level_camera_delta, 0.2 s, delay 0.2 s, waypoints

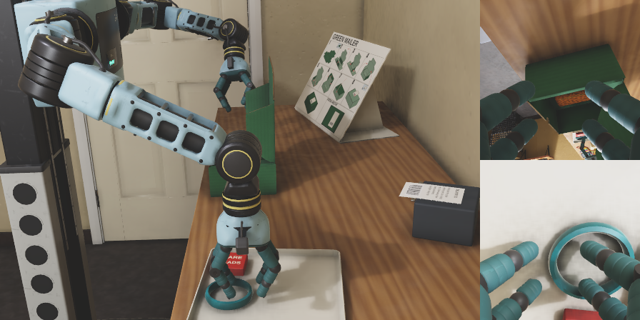R -14 504 791, 0 100 0, -100 0 1, 33, tips 19 -25 131, 19 24 131, -19 24 131, -19 -24 131. L -30 393 1538, 0 82 -57, 96 -15 -22, 40, tips 19 28 131, 19 -28 131, -19 -28 131, -19 28 131. Base. Camera 534, -2 34 94, 100 5 0

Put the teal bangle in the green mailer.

R500512500500500500501t500500500i500501500m500501500r500499500 L501500501501500499499t500500500i500501501m500500500r500500500 B500500500
